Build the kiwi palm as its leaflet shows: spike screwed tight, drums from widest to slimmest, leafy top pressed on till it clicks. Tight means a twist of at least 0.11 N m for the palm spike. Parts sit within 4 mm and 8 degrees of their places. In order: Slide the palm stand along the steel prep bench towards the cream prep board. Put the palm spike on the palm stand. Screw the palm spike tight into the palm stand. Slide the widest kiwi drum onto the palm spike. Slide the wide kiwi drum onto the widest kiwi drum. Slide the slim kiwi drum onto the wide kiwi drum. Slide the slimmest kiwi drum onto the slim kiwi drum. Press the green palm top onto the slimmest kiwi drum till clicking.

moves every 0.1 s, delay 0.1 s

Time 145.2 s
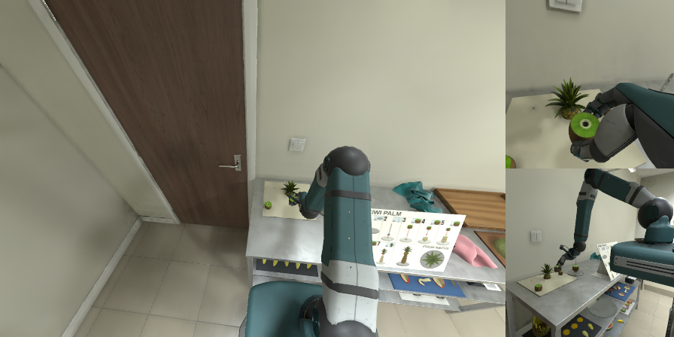C544 R560699394462585538570500571041t515517624i524573625m507573625e558571330

R545470504500509500500
R546470503500508499500
R546470503500508499500
R546471503500508500500
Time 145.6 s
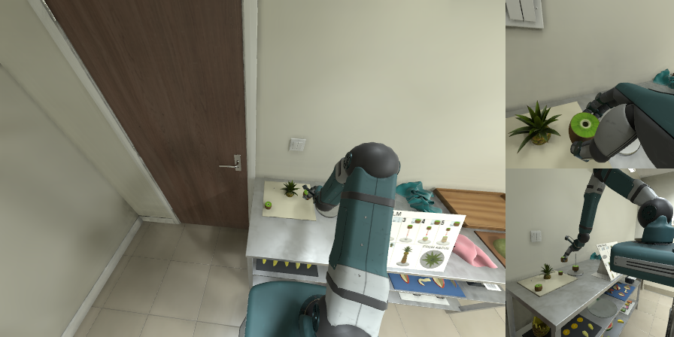C544 R579687396467585542579500562041t515517624i524573625m507573625e565563321

R548474504500509500500
R550479504500509500500
R551489504500508500500
R550498504500508500500
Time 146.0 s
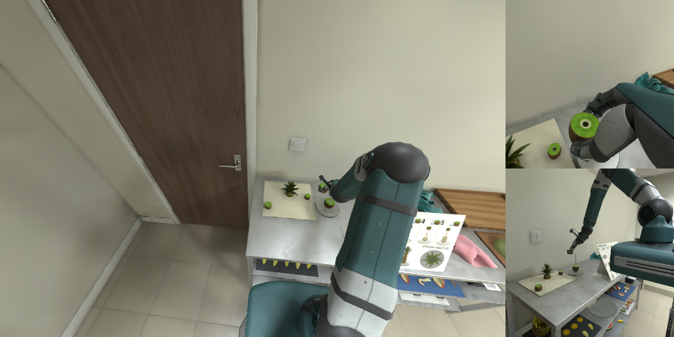C544 R595677398472585545585500553041t515517624i524573625m507573625e571558315

R541504503500506500500
R531504501500504499500
R517503499500502499500
hold
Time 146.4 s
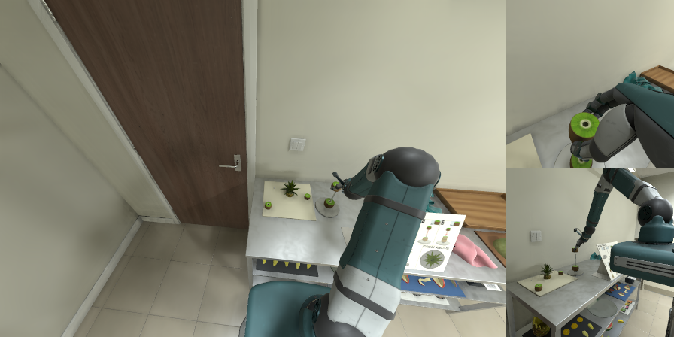C544 R614677400477585548590500544041t515517624i524573625m507573625e577562315

R502500499
hold
R500501500
R500507500
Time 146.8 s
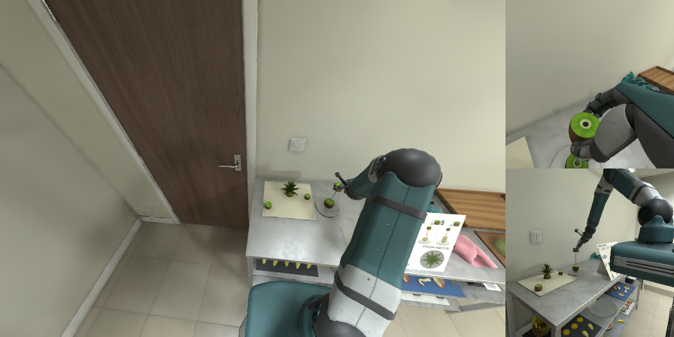C544 R616677400477585548590500543041t515517624i524573625m507573625e578562315

R500514501
R501520501
R501525501
R500531500
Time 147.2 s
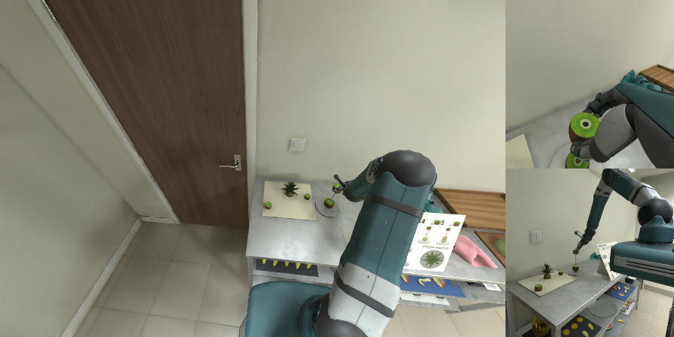C544 R616682400477585548590500543041t515517624i524573625m507573625e580566318

R500537499
R500540500
R501539500t501511499m499494499
R500533500
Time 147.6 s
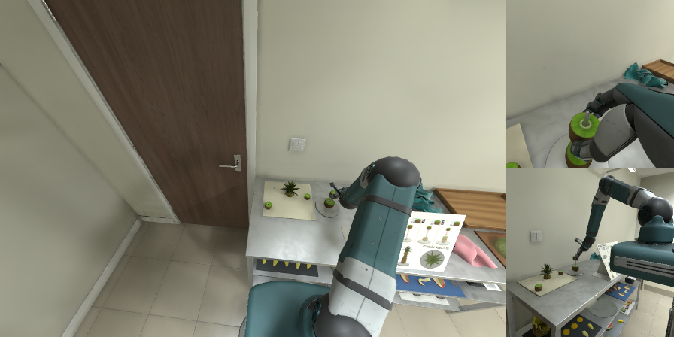C544 R616696400477585548590500543041t515517624i524573625m507573625e583576324

R500525499
R500514499
hold
hold
